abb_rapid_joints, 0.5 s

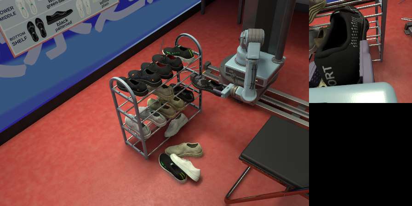R joints -29 53 -1 105 -98 117 -60, 493 47 428, -5 -99 -10, -100 5 3, 53. Torso joints 9. Base. Camera 1738 748 1593, -51 -54 -67, -66 75 -10
MoveAbsJ [-28.7,53.0,-0.6,105.3,-97.6,116.8,-59.8], vmax, fine, tool0;
g_MoveTo 53.3;
Set_torso [9.0];
Set_base [0.0,0.0,0.0];

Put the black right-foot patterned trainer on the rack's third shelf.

MoveAbsJ [-28.2,52.1,-1.7,105.8,-97.4,117.4,-60.4], vmax, fine, tool0;
g_MoveTo 45.3;
